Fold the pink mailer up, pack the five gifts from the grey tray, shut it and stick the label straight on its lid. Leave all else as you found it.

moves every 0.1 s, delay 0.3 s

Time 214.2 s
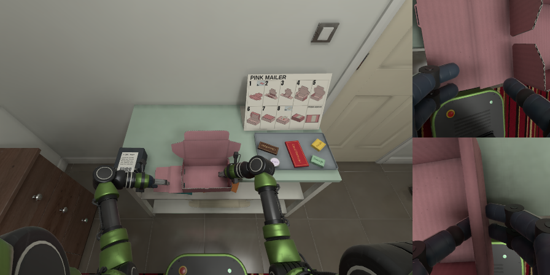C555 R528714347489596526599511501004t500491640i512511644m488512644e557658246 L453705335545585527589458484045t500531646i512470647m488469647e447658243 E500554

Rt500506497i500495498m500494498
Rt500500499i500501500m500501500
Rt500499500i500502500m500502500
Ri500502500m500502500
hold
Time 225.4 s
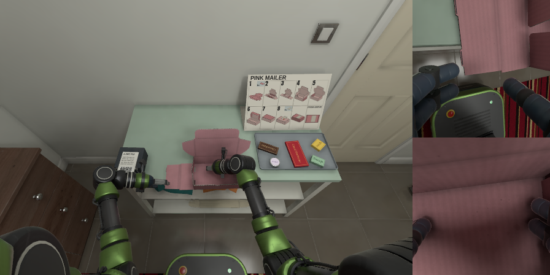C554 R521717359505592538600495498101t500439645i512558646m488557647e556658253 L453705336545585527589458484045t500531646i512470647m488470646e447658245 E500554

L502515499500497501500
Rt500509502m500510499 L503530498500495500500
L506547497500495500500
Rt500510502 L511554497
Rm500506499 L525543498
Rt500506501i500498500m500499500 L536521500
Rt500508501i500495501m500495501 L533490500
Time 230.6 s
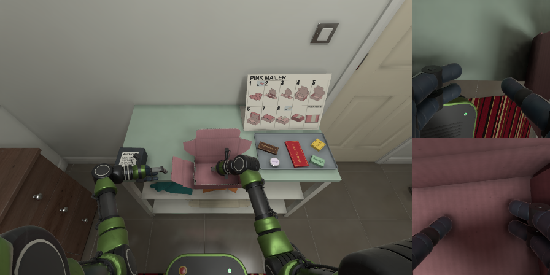C554 R525717358506592539600494500058t500461645i512536647m488536647e556658252 L449709349553579531582443507040t500529646i512472647m488472647e442658254 E500554

Rt500490501m500506501 L516501501500501498500
Rt500491501 L523497501
Rt500493501m500503500 L526490501500502499500
Rt500494501m500502500 L527483500500503501500
Rt500495501m500501500 L529479501500504503500
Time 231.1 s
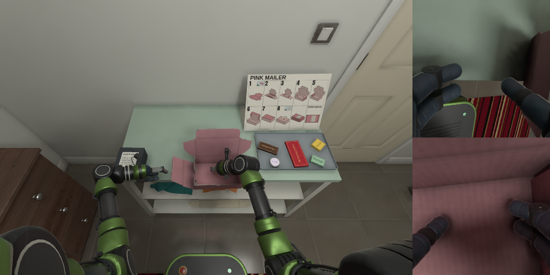C554 R525717358505592539600494500064t500457646i512536647m488541647e556658252 L451709349554579531581442507040t500529646i512472647m488472647e442658254 E500554

Rt500496501m500500501 L534477500499505506500
Rt500497501m500499500 L540475500500505510500
Rt500498501m500497500 L545476500501505513500
Rt500499501m500496500 L548480500503505514500m500499500
Rt500500501m500495500 L549488500503506514500t500503500i500497500m500497500
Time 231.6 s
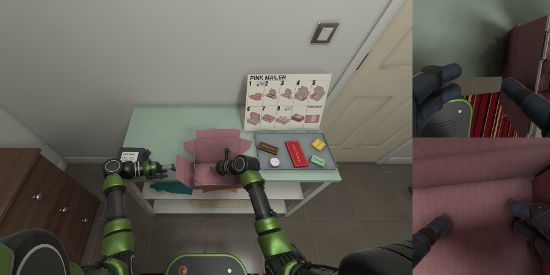C554 R525717358505592539600495500064t500458646i512536647m488542647e556658252 L462703349553580528583444504040t500529646i512472647m488472647e445658251 E500554

Rt500501501m500494500 L549496500502506512500t500504500
Rt500502501m500493500 L544507500500505510500t500504500
Rt500503501m500492500 L537518500500502508500t500501500i500501500m500501500
Rt500504501m500491500 L526526501500499509500t500498500i500503500m500503500
Rt500505501m500490499 L516528501500497513500t500491498i500509498m500509498
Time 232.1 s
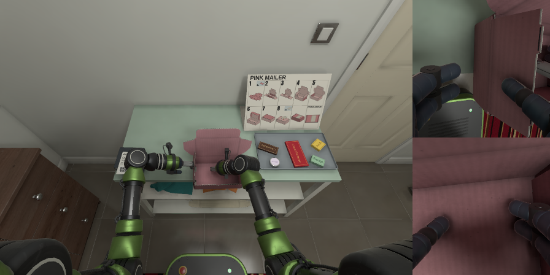C554 R524717358505592539600495500064t500458646i512536647m488542647e556658252 L481695349538589526592461496043t500530645i512470647m488470647e447658249 E500554

Rt500506501m500489499 L508524501499496516500t500483495i500514496m500514496
Rt500507500m500488499 L503518501499495518500t500474491i500520494m500520494
Rt500507500 L501514501499495518500t500480492
Rt500508500m500492500 L502513500500495518500t500487495i500513497m500514497
L503515500499495518500t500493499i500511498m500511498
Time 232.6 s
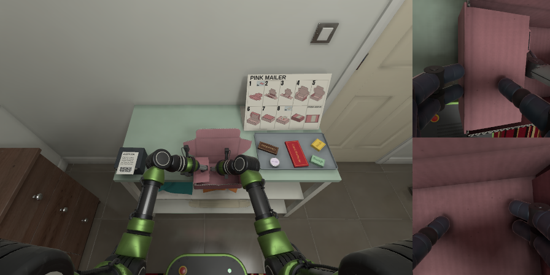C554 R524717358505592539600495500061t500458646i512536647m488538646e556658252 L492704350523594526597477496029t500523644i512477645m488476645e448658250 E500554

Rt500508500 L503518501499495519500t500498501i500507500m500507500
Rt500509500 L503522501499496516500t500502503i500503501m500503501
L502524501499497512500t500508504i500501500m500501500
Rt500510500 L499522500t500500501i500508498m500508498
Rt500511500 L497516499500500501500t500490496i500513496m500513496
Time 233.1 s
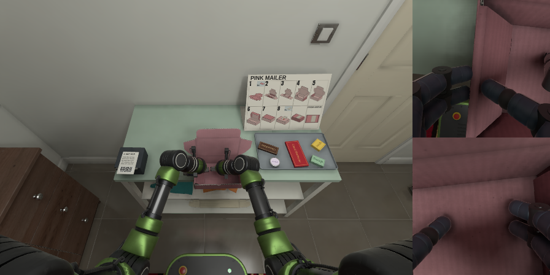C554 R524717359505592539600495500059t500460646i512536647m488536646e556658252 L491707351496596526600503504008t500508639i512483644m488483644e450658253 E500554

L495509499500501495500t500487494
Rt500512500 L494508498500503490500t500485493i500515495m500514495
Rt500513499 L494508498500504486500t500485494i500516495m500515495
L493508498500504484500t500484493
Rt500514499 L494508498499504485500t500483492i500515495
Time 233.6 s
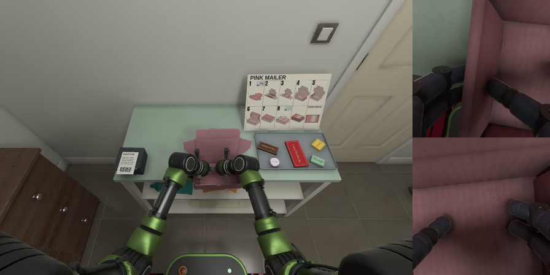C554 R524717358505592539600495500059t500460646i512536647m488536646e556658252 L491712351487596526599512506012t500512641i512483645m488483645e451658254 E500554

L495508498499503488500t500481491
Rm500494501 L496507498499503492500t500479490
hold
Rt500508500m500494501 L498507498499501498500t500478489
Rt500507500
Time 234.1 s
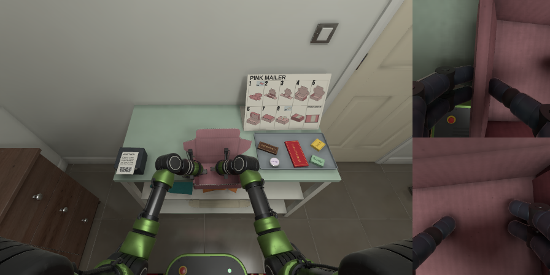C554 R524717358505592539600494500054t500465645i512536647m488535646e556658252 L489712351508596527600492501010t500514642i512486644m488486644e449658251 E500554

Rt500506500m500495500
Lt500481490i500513496m500512497
Rt500505500
Rt500504500
Rm500496500 Lt500486493i500509497m500508497
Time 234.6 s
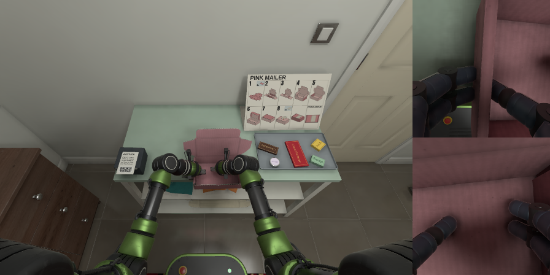C554 R524717358506592539600494500053t500466645i512536647m488535647e556658252 L489713350511596527599488500004t500509641i512489643m488488643e449658251 E500554

Rt500503500 Lt500496498i500503499m500502499
Lt500501500i500499500m500499500
Rt500502501 Lt500501500i500498500m500498500
Rt500501501
hold
Rt500500501m500497501 L499497500500500499500t500504500i500495500m500495500
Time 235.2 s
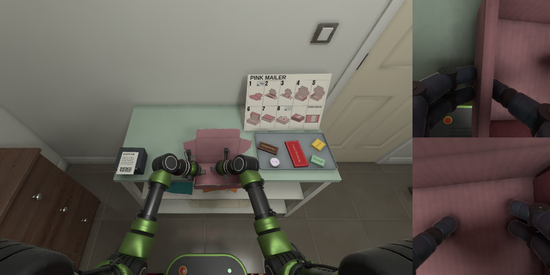C554 R524717358506592539600494500053t500466645i512536647m488535646e556658252 L489713350511596526599488500007t500512642i512488644m488488644e449658251 E500554

L498481501500500498500t500518502i500484502m500484502
Rt500500501 L494464503501501496500t500533503i500475503m500475503
Rt500499501m500498501 L486458508503502492500t500534503i500470503m500470503
L476467513504504489500t500531501i500469501m500469501
Rm500499501 L465488521504504487500t500521500i500476500m500476500
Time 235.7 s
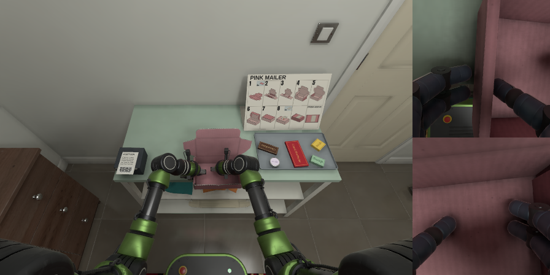C554 R524717358506592539600494500053t500465645i512536647m488535646e556658252 L489711350513596526599487499026t500522643i512478645m488478645e448658250 E500554

Rt500498501 L461505524504504487500t500512500i500485499m500485499
Rm500500501 L469515519502503491500
L482515510
Rt500497501
Rm500501501 L499505500500500500500i500499500m500499500
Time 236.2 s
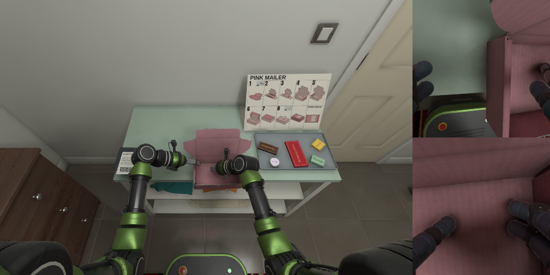C554 R524717358506592539600494500053t500465645i512536647m488534646e556658252 L477702357529591530596471494101t500560645i512442647m488442647e447658254 E500554

Rt500496501
Rm500502501 L500502500
Rt500496501
Rt500495501
Rm500503502
Rt500495502 L500502500
Rt500494502m500504502 L500505500
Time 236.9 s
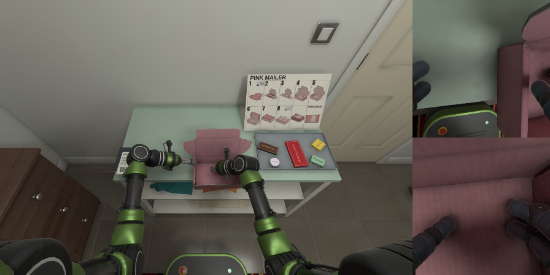C554 R524717358506592539600494500053t500465645i512536647m488534646e556658252 L474705358532590530595469492104t500561645i512440646m488440646e446657256 E500554

Rm500505501 L500509500
L499513500
Rt500493501 L498515500
Rm500506501 L497516500
L497518500
Rt500492501 L497521499
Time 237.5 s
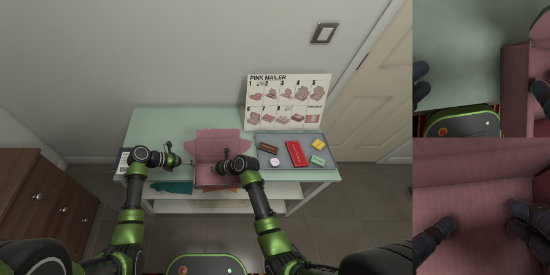C554 R524717358506592539600494500053t500465646i512536647m488534647e556658252 L474707358532590530595469492104t500561645i512440646m488440646e446657257 E500554

Rm500507501 L498523499t500493502
L499521499t500490503
Rt500491501 Lt500485504
Rm500508501 Lt500482505
Rt500490501 Lt500479506
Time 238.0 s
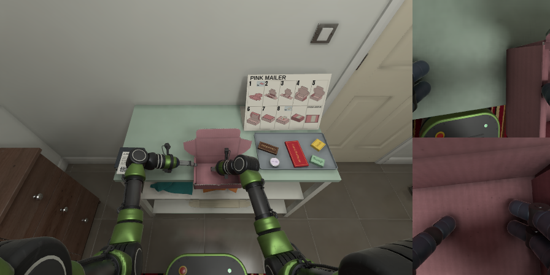C554 R525717359506592539600494500053t500465645i512536647m488534647e556658253 L473710360536588531593465492115t500572642i512440646m488440646e446657259 E500554

Lt500476506
Rt500490501m500509501 Lt500474507
Rt500489501 Lt500472507
Lt500471506
Rm500509501 L502514497t500470506
L502509497t500468505
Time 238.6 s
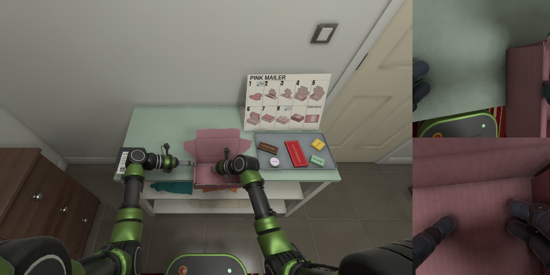C554 R525717359506592539600494500054t500464645i512536647m488535646e556658253 L473711360538587531592463492114t500571642i512440646m488440646e445657260 E500554

L503504497t500467505
Rt500489501 L503501498t500468504
L502498499t500470503
L501496499
L501491499
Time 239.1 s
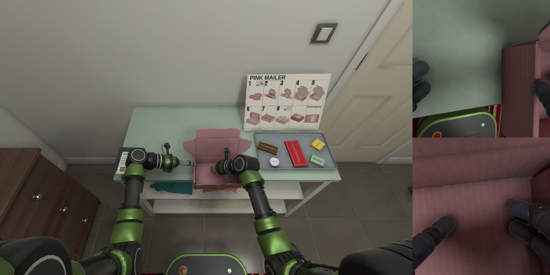C554 R524717359506592539600494500056t500463645i512536647m488536646e556658253 L473709359537588530593463492105t500563645i512440646m488440646e445657259 E500554

L501486499t500484500
L500484500t500488500
L499488500t500497500
Lt500517498
Lt500521498
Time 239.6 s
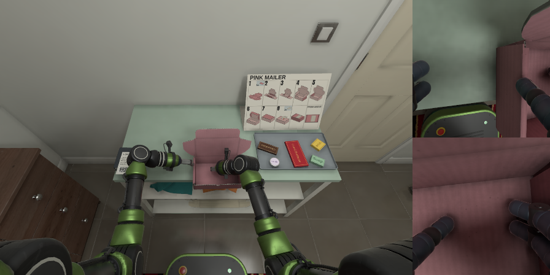C554 R524717358506592539600494500056t500463645i512536647m488536646e555658251 L474704358533590530594468493084t500541648i512440646m488440646e446657256 E500554

hold
Rm500507502 Lt500509498
Rt500488502 Lt500504499
hold
hold
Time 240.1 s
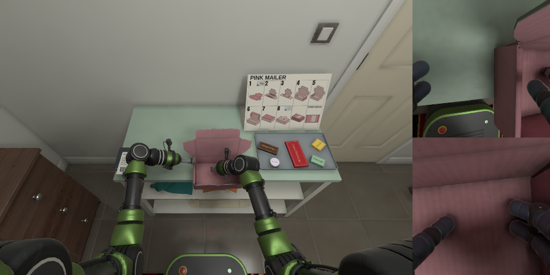C554 R525717358506592539600494500056t500463645i512536647m488537646e556658251 L474702358532590530595469492101t500558646i512440646m488440646e446657256 E500554

Rm500507501
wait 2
R500494497
R500473497
R504454498499501500500t500490500m500505500 L500501499
R511443499500503504500t500494499i500510500m500507499
R527455496500507510500t500491499i500518500m500513499
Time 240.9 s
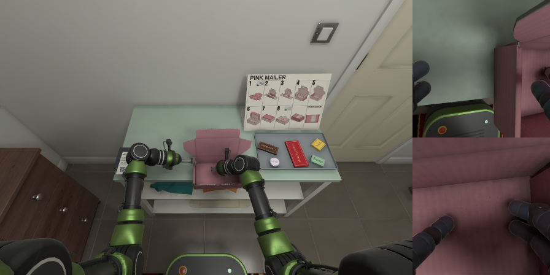C554 R525717358506592538600494500058t500462646i512536647m488538648e556658251 L474702358532590530595469492104t500561645i512440646m488440646e446657256 E500554

R540472494500510514500t500487499i500523500m500517499
R551491493499512517500
R554503493499513518500
R556510493499513519500
R553513493500512518500 L500502500
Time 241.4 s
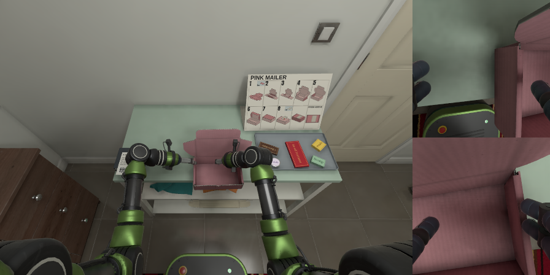C555 R531699356500593537600502494090t500445646i512551647m488553647e557658247 L475702357532590530595469492104t500561645i512440646m488440646e446657254 E500554

R539515495500509512500 L499506500500500501500
R523516497500505506500 L498509500500499503500
R509513498
R503508499 L499505499
hold
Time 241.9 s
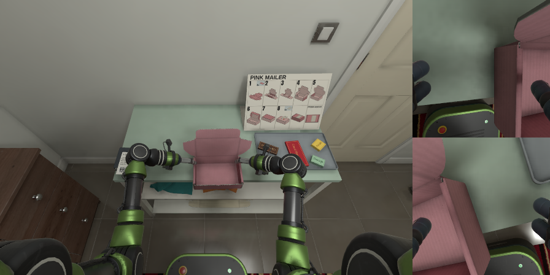C555 R552701354483591538593527477104t500439646i512560647m488560647e557658244 L474702357532590530595469493104t500561645i512440646m488440646e446657255 E500554

hold
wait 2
L499501499
hold
L498501498
hold
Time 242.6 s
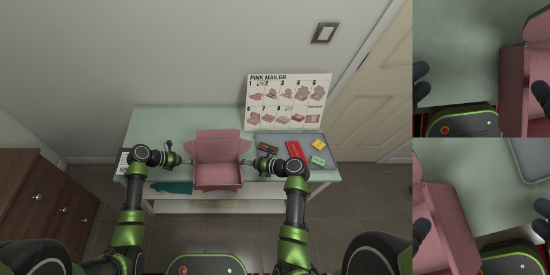C555 R555704353482591538593528475104t500439646i512560647m488560647e558658244 L474704357529591530596471493104t500561645i512440646m488440646e446657254 E500554

hold
L500500499
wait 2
R501505499 L500505499
R501509499 L500509498
R502514499 L499514498
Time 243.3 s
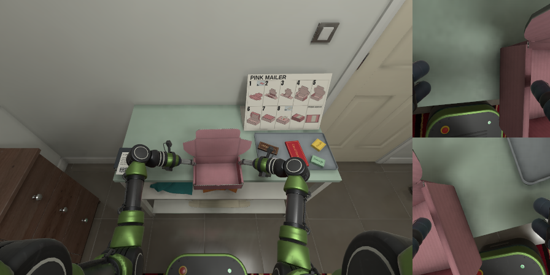C555 R555704353482591538593528475104t500439646i512560647m488560647e558658244 L474704357529591530596471493104t500561645i512440646m488440646e446657254 E500554

R503517498 L498517498
R504519498 L496519499
R504522497 L495522499
R504525497t500506501 L495526498t500496501
R504528497t500509503 L496528498t500492502
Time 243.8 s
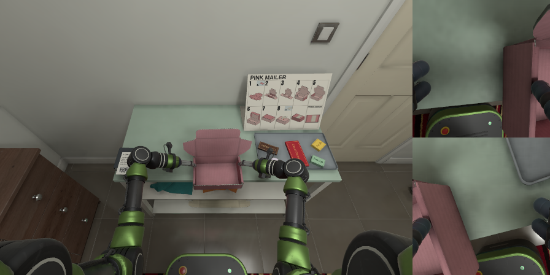C555 R555707354482591538593529475106t500437645i512560647m488560647e558658244 L473707357530591530595471493105t500562645i512440646m488440646e446657254 E500554

R502526497t500514504 L498526497t500487504
Rt500519506 L500523497t500482506
Rt500523507 Lt500478507
Rt500527507 Lt500474508
Rt500530508 Lt500470508
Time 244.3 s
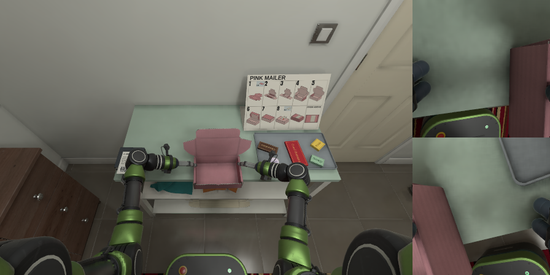C554 R558711356478588541591534476119t500424641i512560647m488560647e558658248 L471711360535588532594466493118t500575640i512440646m488440646e445657259 E500554

R498519497t500533508 Lt500467508
Rt500536508 Lt500465508
Rt500538507 Lt500462508
R498517498t500540507 L502516497t500460507
R497511498t500541506 L503510497
R496504499t500540505 L505504497t500461505
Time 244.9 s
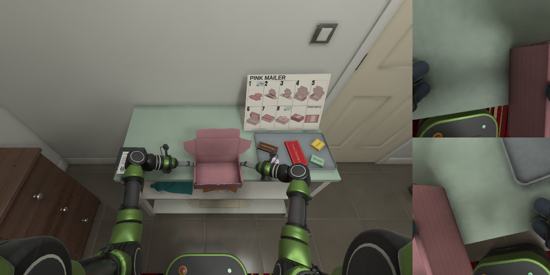C554 R558711356475587542590537476117t500426641i512560647m488560647e559658248 L472711360537587532593463493117t500574641i512440646m488440646e445657260 E500554

R496499499t500538504 L505499498t500463504
R496495500t500536503 L504495498t500465503
R497490499 L503490499
R494484498497497491500t500505500i500492500m500492500 L506484497500499509500t500495500i500509500m500509500
R489476497497492487500t500496499i500489500m500488500 L512475495500497513500t500503499i500512500m500512500
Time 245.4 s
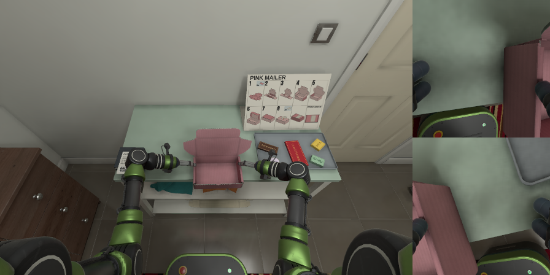C554 R556709355477588540591535476106t500437645i512560647m488560647e558658247 L473709359535588531593465493106t500563645i512440646m488440646e446657258 E500554

R480474496498487484500t500489498i500489500m500488500 L521473489500495516500t500510498i500512500m500512500
R474479495498485483500t500490499i500489500m500488500 L531477485500494518500i500512500m500512500
R471488495497484483500t500495499i500489500m500488500 L534490482500494518500t500505499i500512500m500512500
R469496495497484484500i500488500m500488500 L534501484500495517500i500512500m500512500
R474512497497486487500i500488500m500488500 L526517488500496513500i500512500m500512500
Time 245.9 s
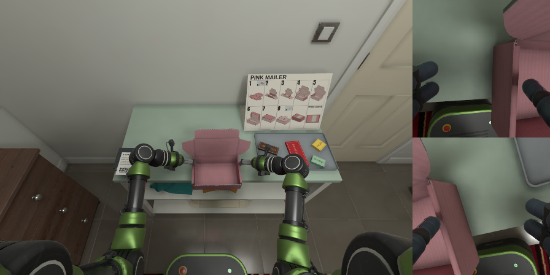C555 R552701353485592536596522482088t500446647i512551647m488550647e558658244 L477701355522593530597478496087t500554646i512450646m488450646e447658251 E500554

R483534498498491492500i500488500m500488500 L515534493i500512500m500512500
R493542499499496496500i500488500m500488500 L505538496i500512500m500512500
R498532499i500492500m500493500 L501528498t500496501i500501500m500501500
Rt500510501i500496499m500496499 L500513499t500484500i500506498m500506498
Rt500503500i500497500m500497500 Lt500493500i500504500m500504500
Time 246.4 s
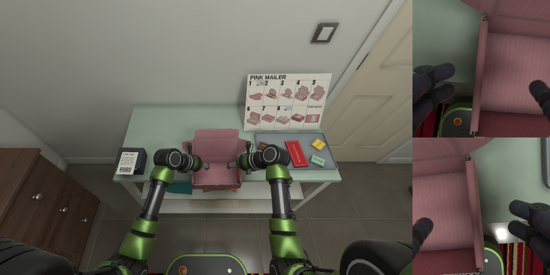C555 R542701352499595531600501502076t500441646i512535647m488533647e557658249 L488702351499595531600500503075t500559645i512467647m488467647e448658249 E500554

R500502498t500510500i500496500m500496500 Lt500490499
Rt500510499m500497500 Lt500489500m500503501
Rt500511500
Rt500511500 Lt500488500i500501500
Rt500512500 Lt500488500
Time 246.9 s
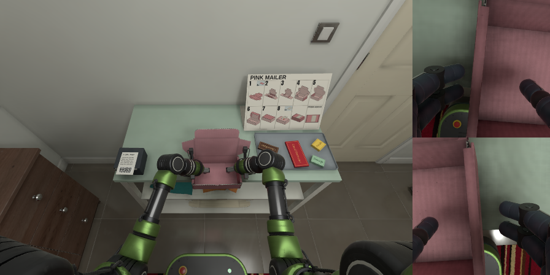C555 R541709352499595531600500503062t500447646i512526647m488525647e557658248 L488709350499595531600500503056t500549646i512476646m488475646e448658248 E500554

Rt500512500 Lt500488500
Rt500512500 Lt500496499i500504499m500503499
Rt500507500i500498500m500498500 Lt500486496i500512497m500511497
Rt500512496i500490497m500490497 Lt500497499i500501500m500501500
Rt500504500i500499500m500500501 Lt500489497i500505498m500506498
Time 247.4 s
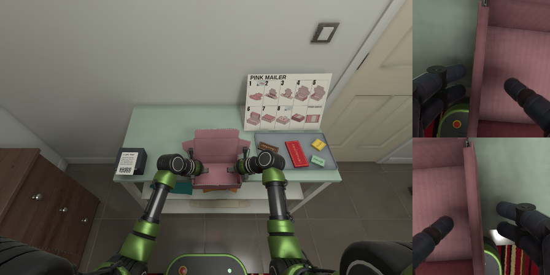C555 R541709352499595531600500503042t500465646i512523647m488523646e557658247 L488709350499595531600500503036t500530646i512477646m488477647e448658248 E500554

R499501499t500507498i500496499m500497499 L499501499t500502502i500494502m500494502
R496501500500501500500t500500501i500505501m500505501 L496501501
R495501500t500503501i500497501m500496501 L495501501500501500500t500500502i500501502m500502502
Rm500497501 Lt500497501m500504501
R498500499t500503501 Lt500495500i500505500m500506500
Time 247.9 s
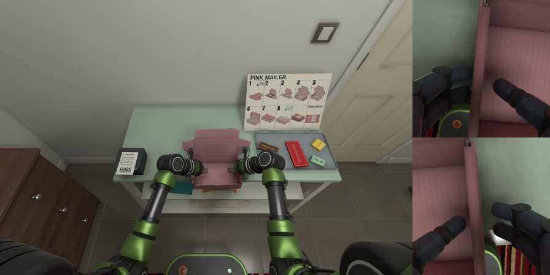C555 R541709352499595531600500503026t500476645i512519646m488520646e557658248 L488709350499595531600500503020t500520643i512483645m488483645e448658248 E500554

Rt500505500i500495500m500494500 Lt500495500i500506500m500506500
Rt500505500i500494500m500495500 Lt500495500i500506500m500506500
Rt500505500m500494500 Lt500495500i500506500m500506500
Rt500505500i500494500m500494500 Lt500495500i500506499m500506499
Rt500505500i500494500m500494500 Lt500495500i500506500m500506500
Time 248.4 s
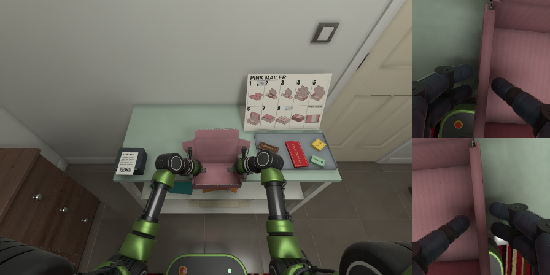C555 R540709352500595531600500502019t500480646i512516647m488516647e557658248 L487709351500595531600500502017t500518645i512484647m488485647e448658248 E500554

Rt500505500i500499499m500499499 Lt500499499i500501499m500502499
Rt500501500i500498499m500497499 Lt500495498i500505498m500506498
Rt500505497i500494497m500493497 Lt500489495i500509496m500510495
Rt500510495i500488496m500488496 Lt500485493i500512495m500513494
Rt500514493i500485494m500485494
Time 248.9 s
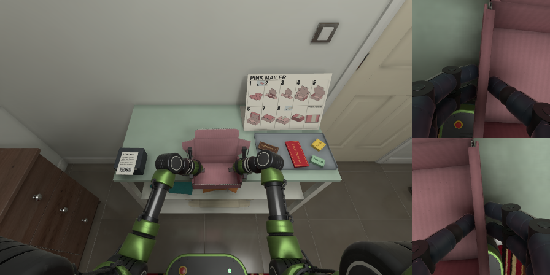C555 R540709352500595531600500502007t500487646i512511647m488511647e557658248 L487709351500595531600500502007t500514646i512489647m488489648e448658249 E500554

Li500512495m500513494
R499499499i500488495m500487495 L500498499
R499495499 L500494499
R499493499 L500492499
R499494499
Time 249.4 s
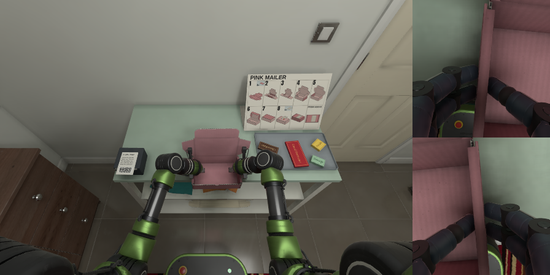C555 R540709352500595531600500502004t500488645i512510647m488509647e557658247 L487709351499595531600500502004t500512645i512490647m488490647e448658248 E500554

hold
hold
hold
hold
B506498500
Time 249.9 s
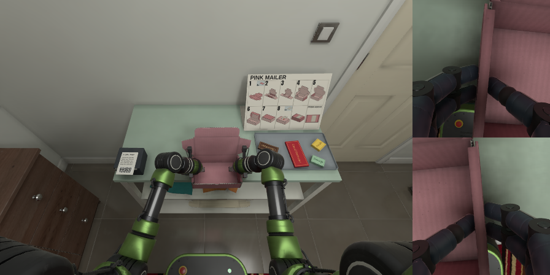C555 R540707352500595531600500502004t500488645i512510647m488509647e557658248 L487707351499595531600500502004t500512645i512490647m488490647e448658248 E500554

B519495500
B534491500
B545488500
B552486500
B550486500
B542489500
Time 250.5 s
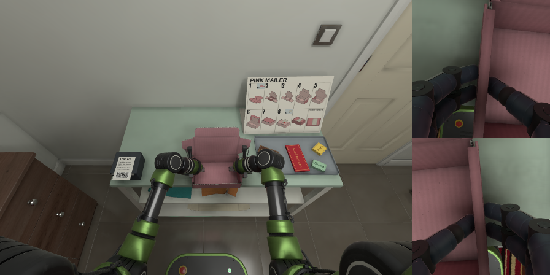C555 R540707349500595530600499502004t500488645i512510647m488510647e557657241 L487707348500595530600500502004t500512645i512490647m488490647e448657242 E500554

B530492500
R498498496 L499499496 B515497500
hold
hold
hold
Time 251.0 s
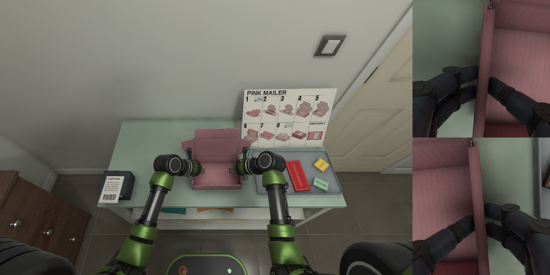C556 R540707345500595530600500502004t500488645i512510647m488510647e556657237 L487706344499595531600500502004t500512645i512490647m488490647e447657238 E500554

hold
hold
hold
hold
hold
